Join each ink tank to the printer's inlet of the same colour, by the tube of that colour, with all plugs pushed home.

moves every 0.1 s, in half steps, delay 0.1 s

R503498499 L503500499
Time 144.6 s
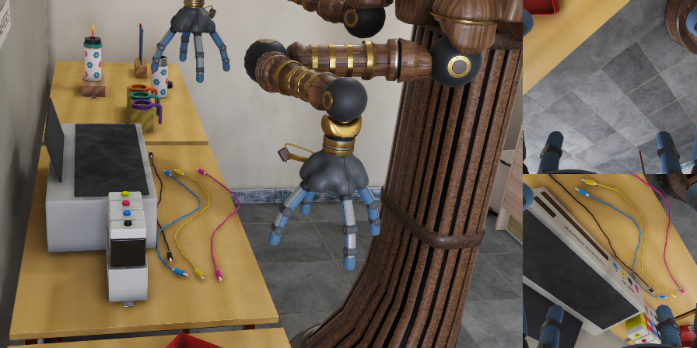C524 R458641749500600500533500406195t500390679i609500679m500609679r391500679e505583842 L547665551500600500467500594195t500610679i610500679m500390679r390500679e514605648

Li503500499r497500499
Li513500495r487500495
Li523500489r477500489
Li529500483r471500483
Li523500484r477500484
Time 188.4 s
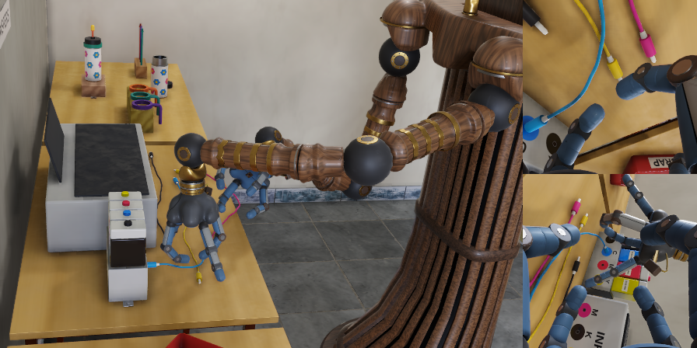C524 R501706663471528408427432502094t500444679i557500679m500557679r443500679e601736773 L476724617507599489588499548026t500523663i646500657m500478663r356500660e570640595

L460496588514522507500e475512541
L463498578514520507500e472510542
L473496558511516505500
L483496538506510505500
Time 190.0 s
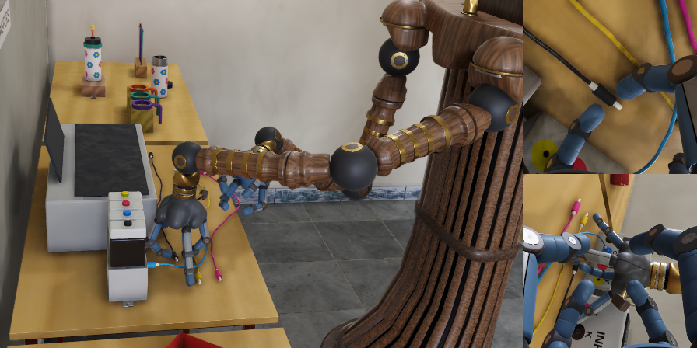C524 R501706663471527408427432502064t500458678i542500678m500542678r459500678e601736773 L464739636493600497594508534025t500523663i646500657m500478663r356500660e567650604

Rt500501500i499500500m500500501r501500500
Rt500497502i504500502m500503502r495500502 L502502501
L502502501
Rt500497501
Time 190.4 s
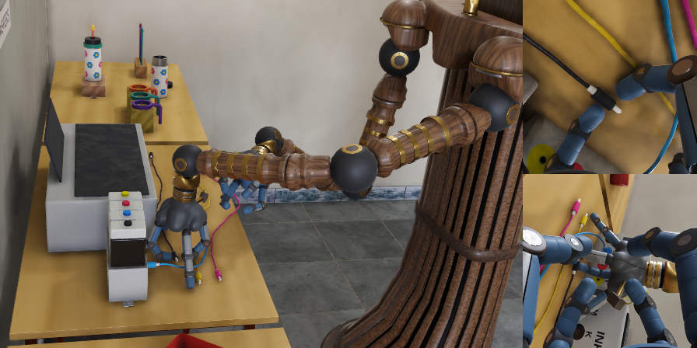C524 R501706663471527408427432502064t500458679i542500679m500542679r458500679e601736773 L465740636493600497594507534025t500522662i646500657m500478663r356500660e567650604

Rr498500500 Lt500501501
hold
Lt500496501m500505500r498500498
hold
Lt500496501m500505500
Lt500496501m500505500r497500497
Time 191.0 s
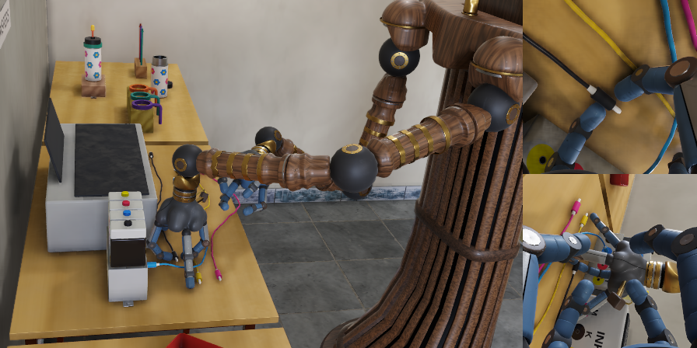C524 R501706663471527408427432502065t500457679i543500679m500542679r457500679e601736773 L465740636493600497594507534017t500518662i646500657m500482663r357500661e567650604

Lt500496501m500505500
Lt500496501m500505500
Lt500500501m500501499
Lt500498499i498500502m500505497r497500497
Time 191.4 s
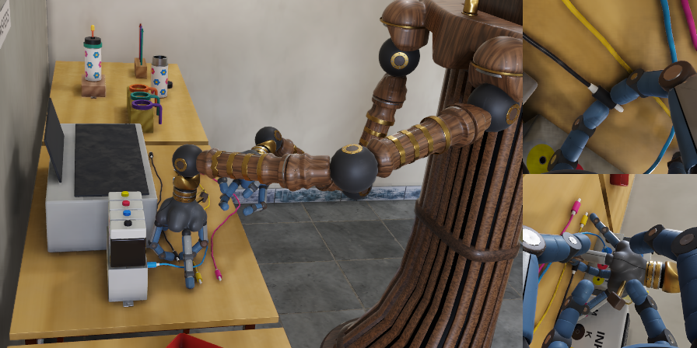C524 R501706663471527408427432502065t500457679i543500679m500542679r457500679e601736773 L465740636493600497594508534010t500514663i646500657m500485664r358500661e567650604

Lt500496497i494500505m500508494r501500500
Lt500494497i492500506m500510494r505500504
L502498501t500495497i492500506r507500505
L502496501i492500506r506500505
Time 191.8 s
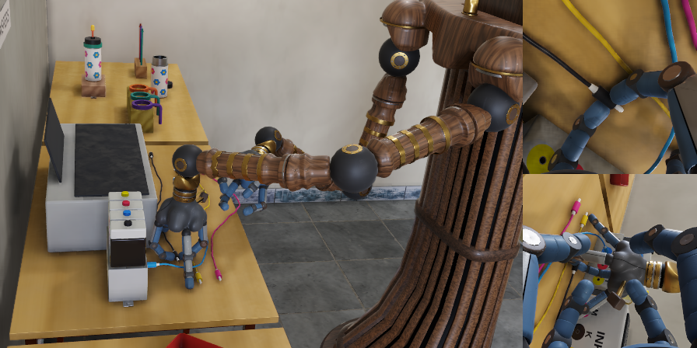C524 R501706663471527408427432502065t500457679i543500679m500542679r457500679e601736773 L464740636493600497594508534008t500514663i641500661m500486663r363500665e567650604

L504490502i492500506r506500504
L503482504i492500506r505500504
L503470499500502500500i492500505
L508460493500506500500i492500505r505500503
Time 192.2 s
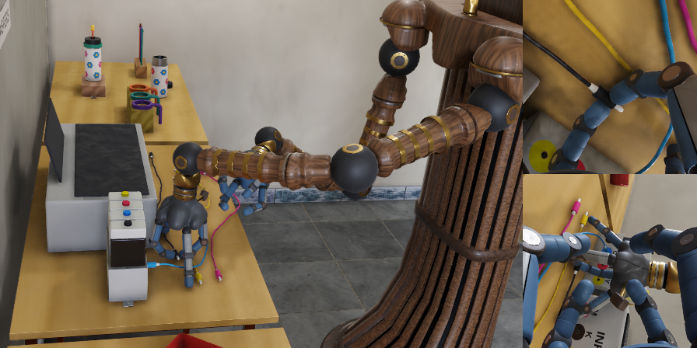C524 R501706663471527408427432502065t500457679i543500679m500542679r457500679e601736773 L464737636493600497594508534008t500514663i634500667m500486663r369500670e567648603

R501500498 L515458483501512498500i492500505r503500502
R500502491 L521464472501518498500i492500505e509478478
R497504483 L526472462500524496500i492500504r503500501
R494506472 L531478453500530496500i492500504r502500501
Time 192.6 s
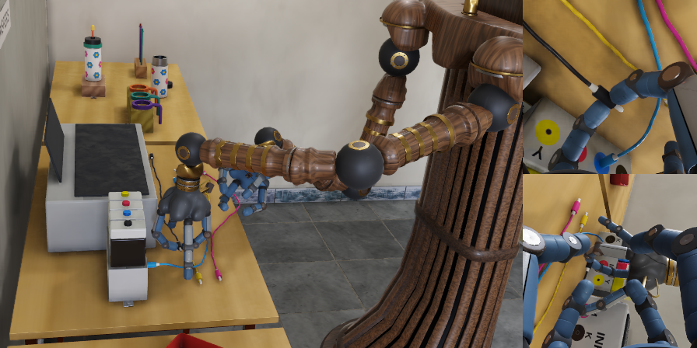C524 R500706661472527408427432502065t500457679i543500679m500542679r457500679e600736773 L469728630494600498598506520008t500514663i623500673m500486663r373500672e570644596

R491508464 L533484452500532496500i493500504r502500501
R490506462 L534486450500532496500i495500503r504500502
R493506470 L536486451500532496500
R496504480 L535484453500534496500e520488474
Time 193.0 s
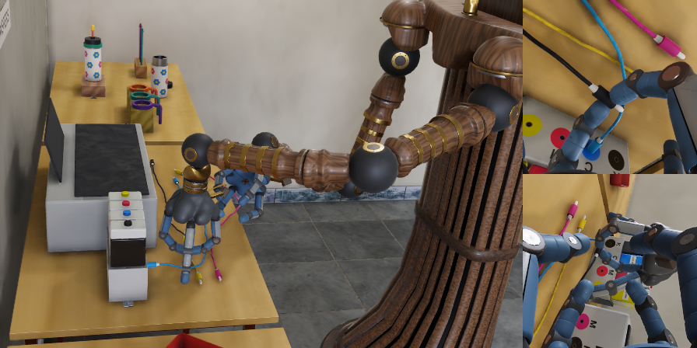C524 R498708653472528408427432502065t500457679i543500679m500542679r457500679e594735773 L476725619497600499600503495008t500514663i617500677m500486663r378500674e578643587

R497500492 L531484455500532496500r503500501e518486478
L530486459500526496500e516492481
L524490470500520496500i499500500r503500501
L514492480499514497500r504500502
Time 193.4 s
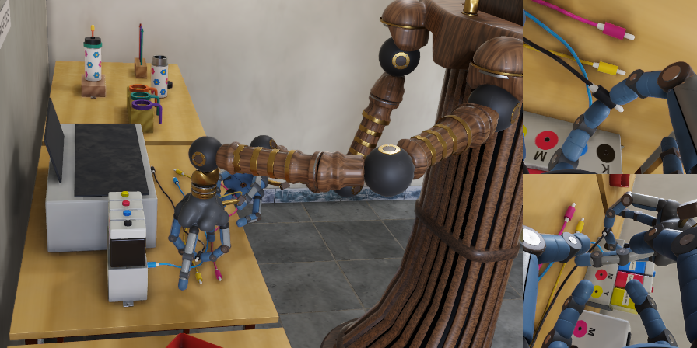C524 R497708652471527408427432502065t500457679i543500679m500542679r457500679e593735772 L482723609499600500597501474008t500514663i616500677m500486663r381500676e583640581

L508496493
L504498497501502498500
L502498501
hold
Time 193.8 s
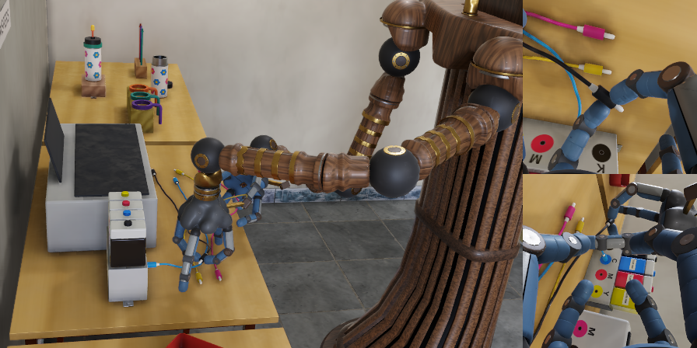C524 R497709652471528408427432502065t500457679i543500679m500542679r457500679e593735772 L483723608500600501596500471008t500514663i615500677m500486663r384500677e584640581

hold
hold
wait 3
R495506488t500505500i494500500m500495500r505500500
R487514469
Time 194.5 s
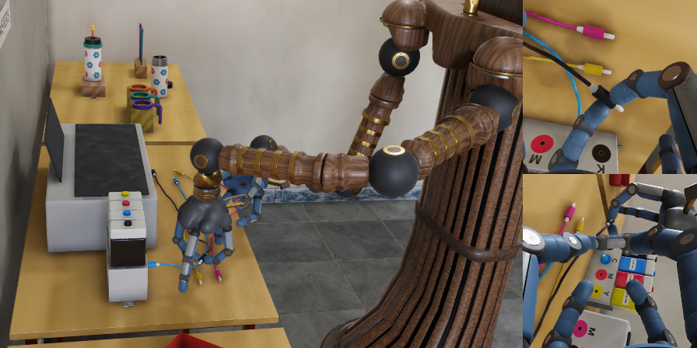C524 R496710650472528408427432502061t500460679i541500679m500540679r459500679e592734772 L483722608500600500596500471008t500514663i615500677m500486663r384500677e583640581

R479522440t500505500i494500500m500495500
R473528419t500505500i494500500m500495500r505500500
R473530408500500500500t500505500i494500500m500495500r505500500
R473528406t500505500i494500500m500495500r505500500
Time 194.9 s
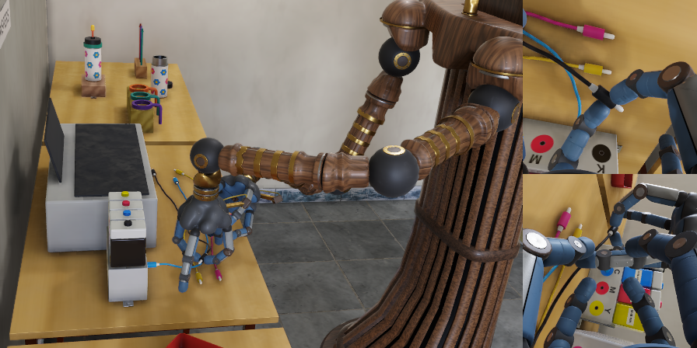C524 R490716631472528408427432502048t500466679i533500679m500534679r465500679e580730768 L483723608500600500596500471008t500514663i615500677m500486663r384500677e583640581

R478522415t500505500i494500500m500495500r505500500e435468469
R481518430t500505500i494500500m500495500r505500500e445470472
R487512455t500505500i494500500m500495500r505500500
R496504478t500505500i494500500m500495500r505500500
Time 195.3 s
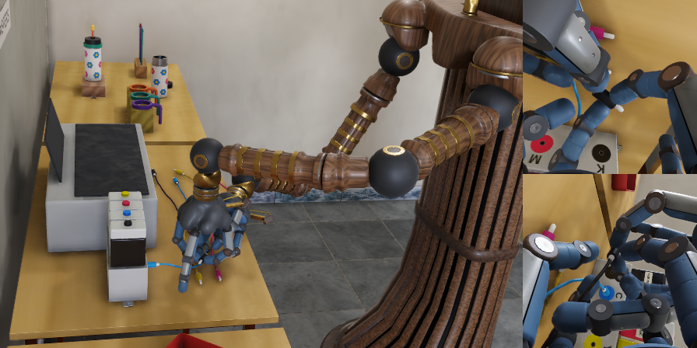C524 R486721617472528408427432502037t500472679i527500680m500529679r470500679e569725762 L483723608500600500596500471008t500514663i615500677m500486663r384500677e584640581

R499500493t500505500i494500499m500494500r505500500
Rt500505500i493500499m500494500r505500500
R499498502t500505500i494500500m500494500r505500500
Rt500505500i495500500m500494500r505500500
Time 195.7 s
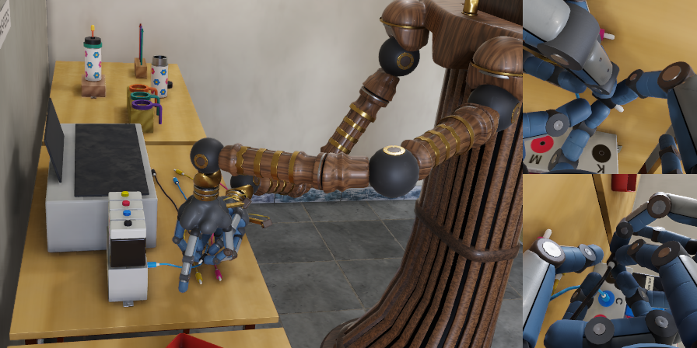C524 R485721616472528408427432502024t500478679i520500679m500522679r476500679e568724762 L483723608500600500596500471008t500514663i615500677m500486663r384500677e584640581

R500498500t500505500i495500500m500494500r506500500
Rt500505500i494500500m500494500r506500500
R502498501t500505500i494500500m500494500r506500500
Rt500505500i494500500m500493500r506500500
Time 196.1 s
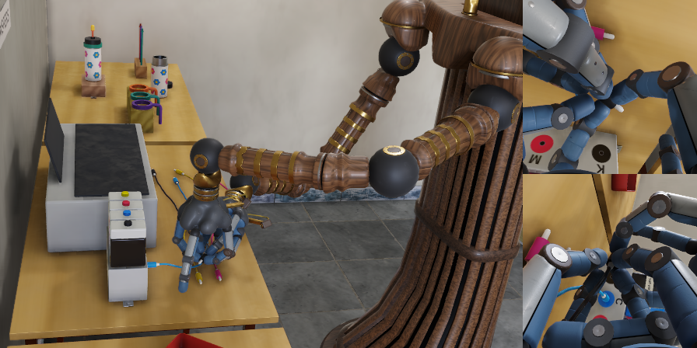C524 R485721616472528408427432502011t500485679i514500680m500516680r482500679e568724761 L483723608500600501596500471008t500514663i615500677m500486663r384500677e584640581

Rt500505499i499500499m500493499r506500499
Rt500505500m500493499r506500499
Rm500498499r506500500
R502500501t500503498i494500497m500493496r505500497
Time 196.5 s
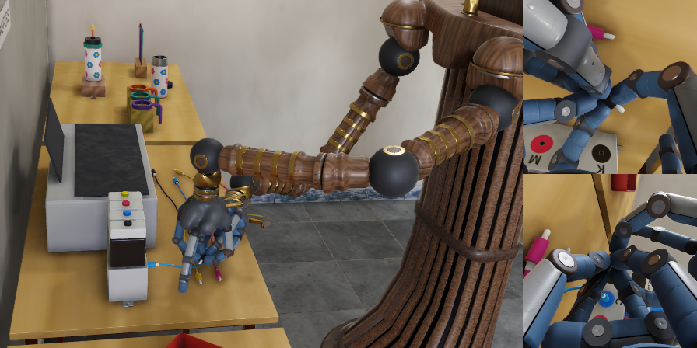C524 R485721616472528408427432502006t500488680i514500679m500513681r487500680e568724762 L483723608500600500596500471008t500514663i615500677m499486663r384500677e584640581

Rt500507496i487500495m500486493r511500494
Rt500508495i486500494m500484492r512500493
Rt500507497i490500496m500488494r509500495
Rt500506497 Lt500496497m501507495
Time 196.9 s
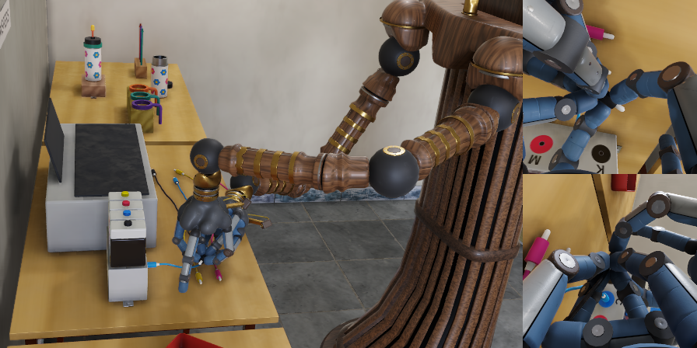C524 R485721616472527408427432502003t500488679i510500679m500511680r487500679e568724761 L483723608500600501596500471008t500514663i615500677m499486663r384500677e584640581

Rt500507496i490500495m500488493r510500494 Lt500499499m500502499
Rt500508496i489500494m500486493r512499494 L502494501t500501500m500499500
Rt500508495i488500493m500485492r513499493 L500494496t500501500
Rt500509495i487500492m500484491r514499492 L498492490t500502499m500498499
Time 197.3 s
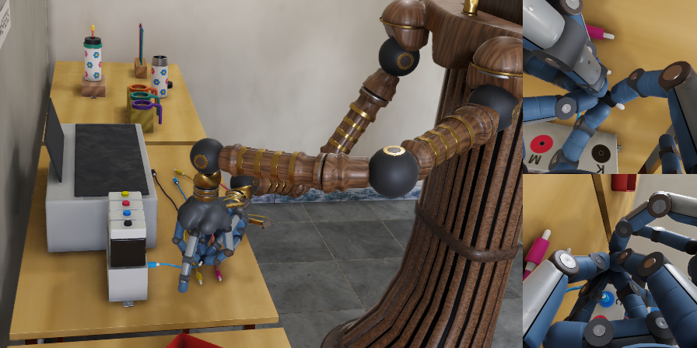C524 R485721616472528408427432502001t500489679i509499678m500510680r488501679e568724761 L483722607500600501596500471010t500515663i615500677m499486663r384500677e584640581

Rt500510494i487501492m500484490r515499491 L495482479t500507500i514500493m500492500r485500492
R501496503t500511494i486501492m500483490r516499491 L492468471t500507500i521500489m501492500r478500487
Ri484501491m500482489r517499490 L489448463i517500490r478500486
Rt500512493i483501490m500481488r518499489 L489430459i516500489r485500489e491464504
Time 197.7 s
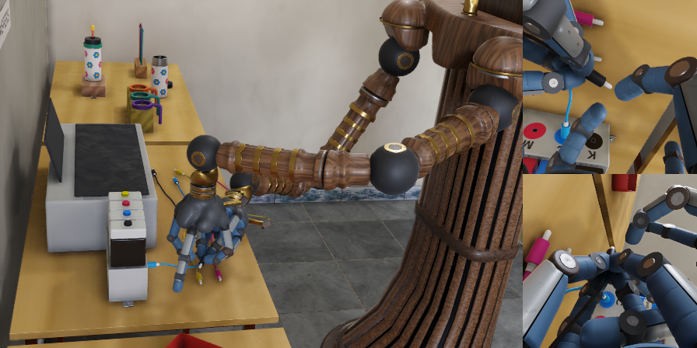C524 R485721616472528408427432502001t500489679i509499678m500510680r488501679e568724761 L480714599500600501596500471025t500522663i634500667m500478663r363500665e583637580

L497424453497502501500i512500491r490500492e496454498
Re495498497 L508428448497506501500i510500492r493500494
R500498500500504500500 L523446436500510500500
R497498496500508500500 L535464426500516500500i502500498
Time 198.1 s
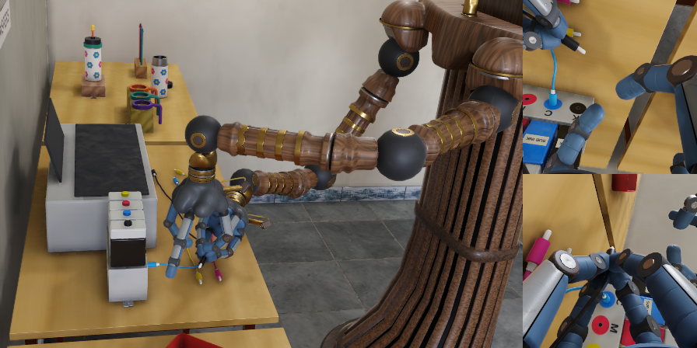C524 R485720616471528409427432503001t500489679i508499678m500510680r488501679e568724761 L482701588500600500594500466025t500523663i643500660m500477663r355500658e587627577

R496504491500516500500 L547484416500520500500i504500496r499500499
R491502487499524502500 L552490410500520500500
R488502485499530502500 L555492409500520500500e545498469
R486502484499532502500e514502476 L553492413498522499500e540494473
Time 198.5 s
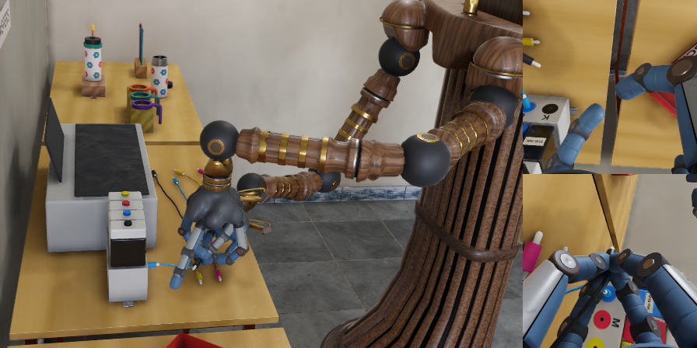C524 R482722612454528416429432516001t500489679i508499678m500510680r488501679e573726756 L494698565500600501587501450025t500523663i643500660m500477663r354500658e598627568

R486502484497534501500e526498453 L549492421498520499500e532498480
R484502483497536501500e535498439 L541494436500516500500e526500484
R488508480499538502500 L530496454500510500500
R485504481499538502500 L519496471498506499500
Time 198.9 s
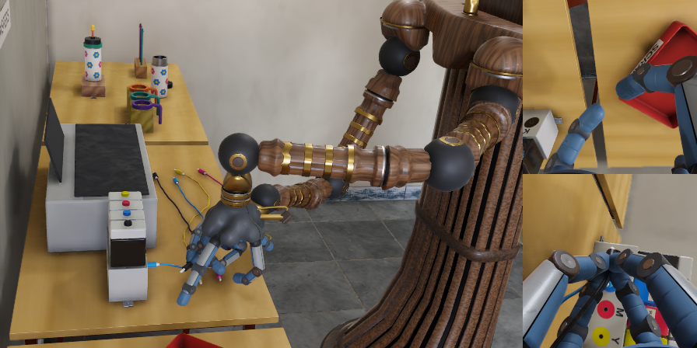C524 R477723608434527430436431535001t500489679i508499678m500509680r488501679e578725746 L502698552500600501580501440025t500523663i643500660m500477663r354500658e606626564

R485502481499536502500 L507496490
R485502481499536502500 L502496501
R485502481499536502500
R484500478499536502500
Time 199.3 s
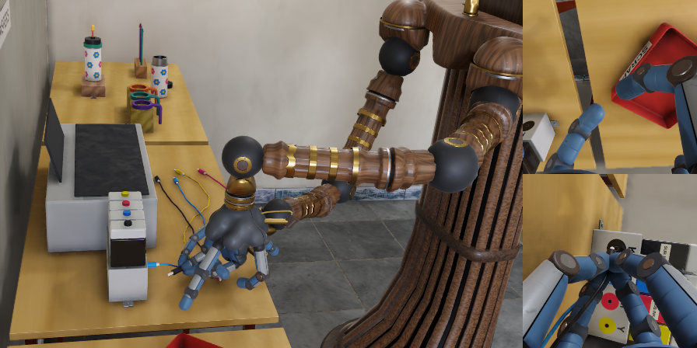C524 R473724605419526447446431548001t500489679i508499678m500509680r488501679e581721733 L503698551500600500580500440025t500523663i643500660m500477663r354500658e607626563

R484502478499536502500
R486502479499536502500
R487500482497532501500
R489498486497526501500
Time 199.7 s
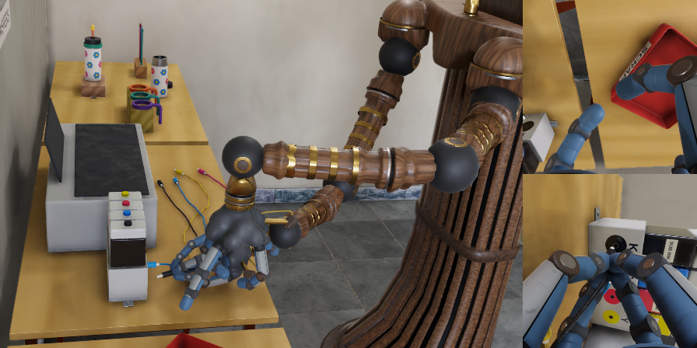C524 R468726600407524471463431562001t500489679i508499678m500509680r488501679e579711717 L503698551500600500580500440025t500523663i643500660m500477663r354500658e607626563

R493498492500520500500
R497498496500512500500
hold
hold
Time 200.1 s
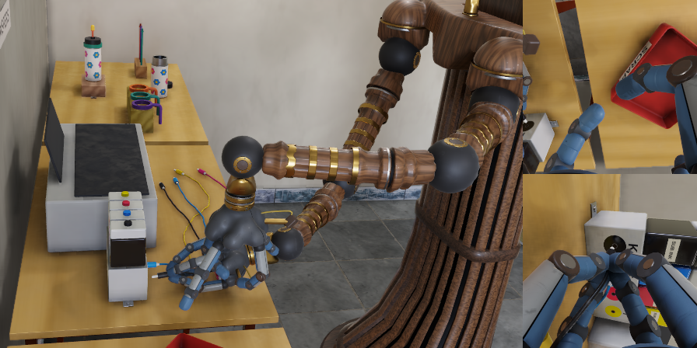C524 R467726599405523478468431565001t500489679i508499678m500509680r488501679e578706710 L503698551500600500580500440025t500523663i643500660m500477663r354500658e607626563

hold
R501498503
hold
R496496503
R494496504
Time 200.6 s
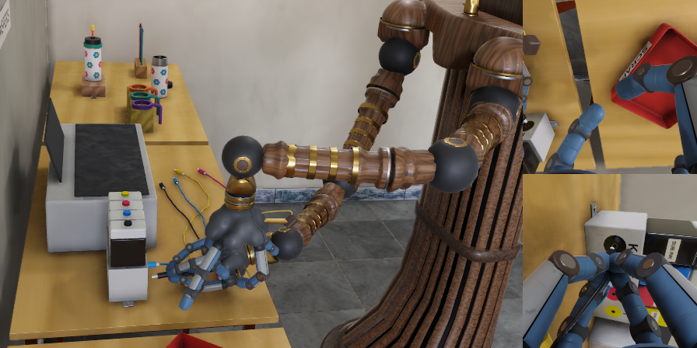C524 R467726599405524478468431565001t500489679i508499678m500509680r488501679e577705710 L503698551500600500580500440025t500523663i643500660m500477663r354500658e607626563

R489496504
R487498503
R487498503
R490498502
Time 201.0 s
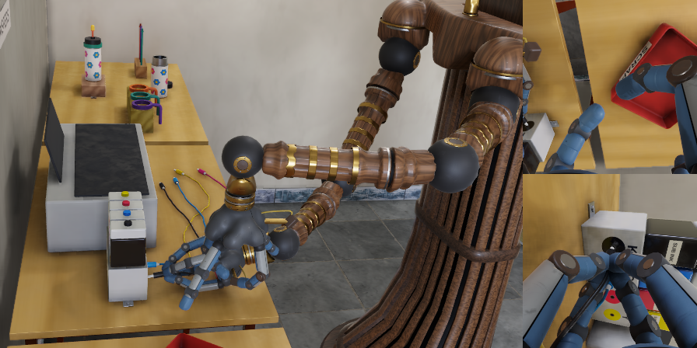C524 R464726599405524478468431565001t500489679i508499678m500509679r488501679e576704709 L503698551500600500580500440025t500523663i643500660m500477663r354500658e607626563

R492500498
R492504498
R489504499
R484506501
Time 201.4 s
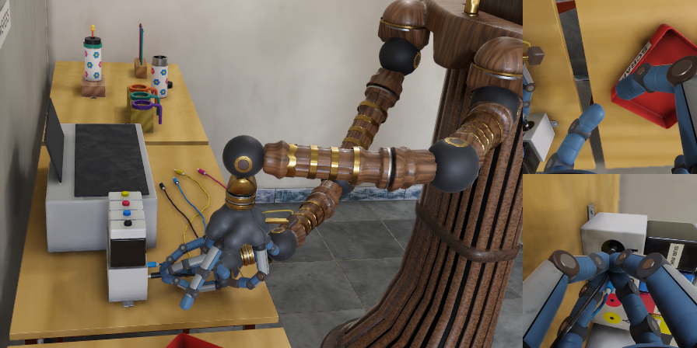C524 R463726598405523478468431565001t500489679i508499678m500509679r488501679e575702708 L503697551500600500580500440025t500523663i643500660m500477663r354500658e607626563

R481504502
R480502504
R479502503
R476502504
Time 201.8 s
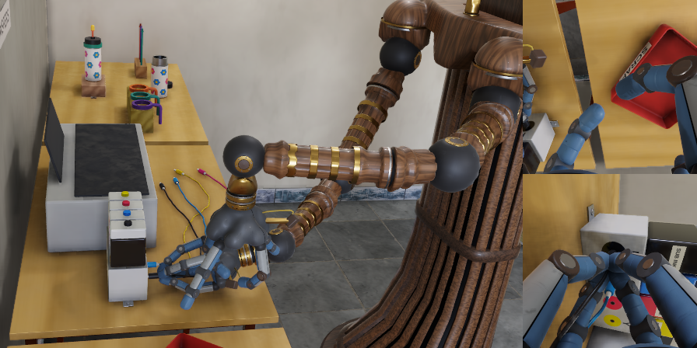C524 R462727598405523478468431565000t500489679i508499678m500509679r488501679e574701707 L503697551500600500580500440025t500523663i643500660m500477663r354500658e607626563

hold
hold
hold
R487502504t500511494i487502492m500486491r515499491
R490502506t500508496i491502495m500489494r511499494
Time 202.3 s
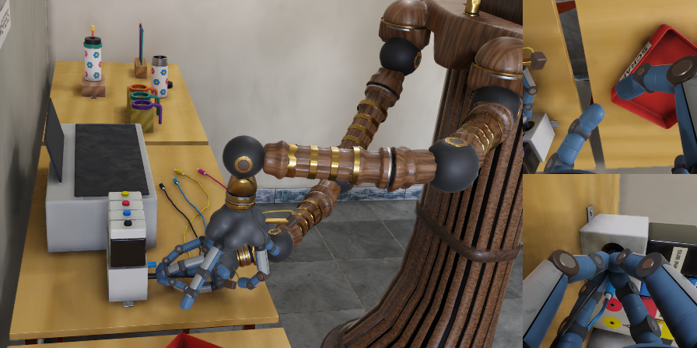C524 R461727597405523478468431565001t500488679i508498678m500508679r488501679e574701707 L503697551500600500580500440025t500523663i643500660m500477663r354500658e606626564

R495502506t500507496i493501496m500491495r509499495
R498500508501502498500t500506497i494501497m500493496r507499496
R503500508t500505497i496501498m500494497r506500497
R503500508t500504498m500495498r505500497
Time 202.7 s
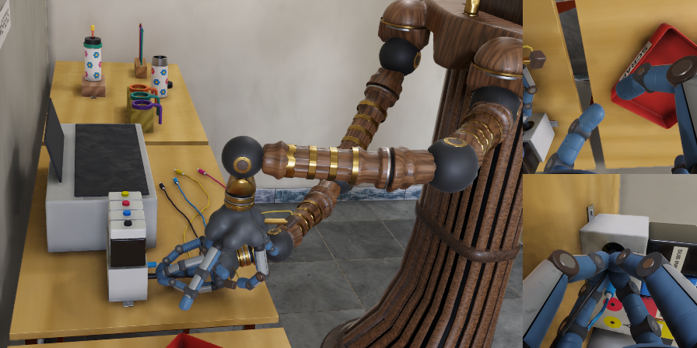C524 R461727598405524478468431565002t500488680i509499679m501509679r487500679e574701707 L502698551500600500580500440025t500523663i643500660m500477663r354500658e606626563

R503500508i497501499m499496498
Rr505500498
Rt500504498i497501499r504500498
Rm499496498
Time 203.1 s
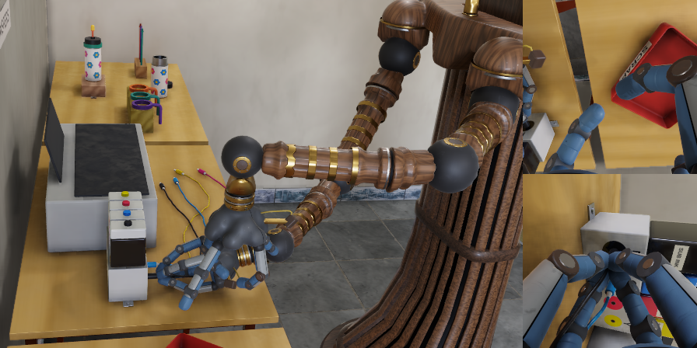C524 R462727598405524478468431565002t500487680i509499679m501509679r487500680e574702708 L503698551500600500580500440025t500523663i643500660m500477663r354500658e607626563

Rt500503498i498501498m499497498r503500498
R504498506t500492500i510501501m499509501r492500500
R505498507t500474502i527501503m499527503r471500502
R508496506t500459500i544501500m499548502r454500502
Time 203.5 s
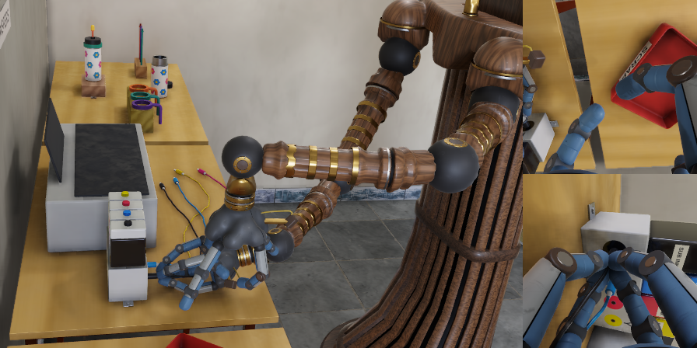C524 R462727599405524479468431565032t500471681i524499681m500523681r473500680e575702708 L502698551500600500580500440025t500523663i643500660m500477663r354500658e607626563

R509492504t500468499i537501499m500535499r464499498
R512492504t500480497i526501498m500525497r471499495
R515492505r481499495
R522482509i505500500r485499497
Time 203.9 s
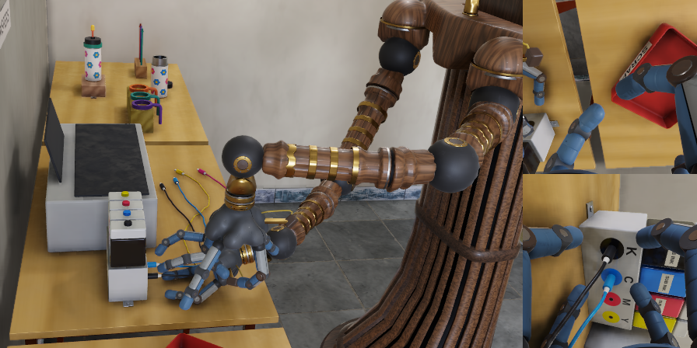C524 R465725599406525478467431564091t500444679i556500679m500555679r439501676e576703709 L503698551500600500580500440025t500523663i643500660m500477663r354500658e607626563

R528470512r490499499
R532456516499498502500r496499500 L504496496
R535450524499494502500r506500502 L505498489500498500500
R528458539499486502500r510500503 L504502493499492502500
